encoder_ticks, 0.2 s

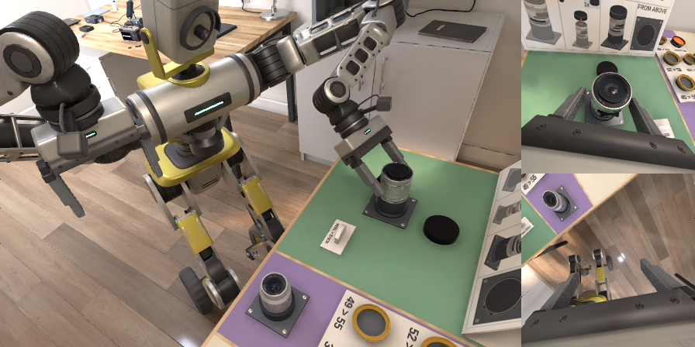R joints 155 54 -114 107 -47 109 -128, 315 -252 1055, 0 0 -100, 0 -100 0, 110. L joints 126 53 -124 136 -130 72 -83, 462 207 881, 76 8 -64, 10 -99 0, 78. Torso joints 238. Base. Camera 751 -255 1376, -65 37 -66, 58 81 -12
3808,2667,749,3263,1515,3285,590,110,3481,2655,642,3594,568,2870,1103,78,238,0,0,2048

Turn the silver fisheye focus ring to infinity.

3808,2667,749,3263,1515,3285,589,110,3481,2655,642,3593,569,2869,1102,69,238,0,0,2048
